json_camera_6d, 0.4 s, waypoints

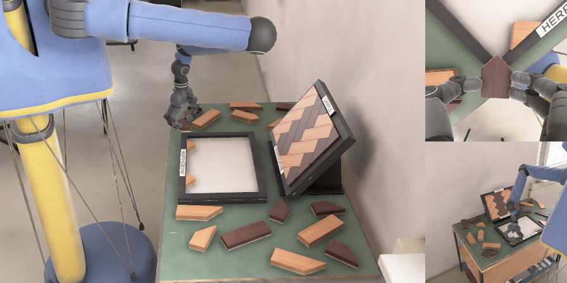R -128 -80 1912, 1 83 56, -71 40 -58, 45, tips 0 -35 159, 15 33 160, -15 33 160. Base. Camera 1094, 0 -83 -55
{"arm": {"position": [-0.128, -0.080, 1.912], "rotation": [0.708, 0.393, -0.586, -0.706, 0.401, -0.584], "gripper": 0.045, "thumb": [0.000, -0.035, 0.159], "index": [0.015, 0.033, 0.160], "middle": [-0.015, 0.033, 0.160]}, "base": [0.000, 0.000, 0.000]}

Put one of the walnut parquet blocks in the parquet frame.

{"arm": {"position": [-0.110, -0.015, 1.823], "rotation": [0.283, 0.530, -0.799, -0.959, 0.160, -0.233], "gripper": 0.030, "thumb": [0.000, -0.028, 0.156], "index": [0.015, 0.028, 0.158], "middle": [-0.015, 0.028, 0.159]}, "base": [0.000, 0.000, 0.000]}
